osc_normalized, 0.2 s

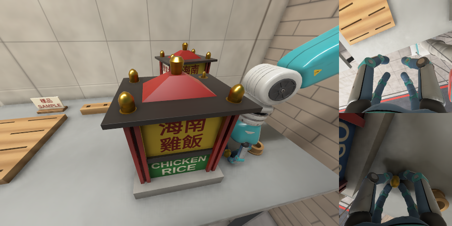R 349 -218 13, -2 10 -99, -21 -97 -9, 21, tips 0 -18 123, 18 0 123, 0 17 123, -20 0 123. L 265 399 317, -1 0 -100, 44 -90 0, 38, tips 0 26 123, 26 0 123, 0 -26 123, -26 0 123. Base. Head -8 35. Camera 164 -12 309, 81 -11 -57, -14 -99 0

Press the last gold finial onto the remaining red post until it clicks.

[0.000, 0.000, 0.000, 0.000, 0.000, 0.000, 0.79, 0.000, 0.018, 0.002, 0.000, 0.000, 0.000, 0.000, -0.014, 0.001, 0.000, 0.000, 0.000, 0.000, 0.000, 0.000, 0.000, 0.000, 0.000, 0.40, 0.000, 0.000, 0.000, 0.000, 0.000, 0.000, 0.000, 0.000, 0.000, 0.000, 0.000, 0.000, 0.000, 0.000, 0.000, 0.000, 0.000]
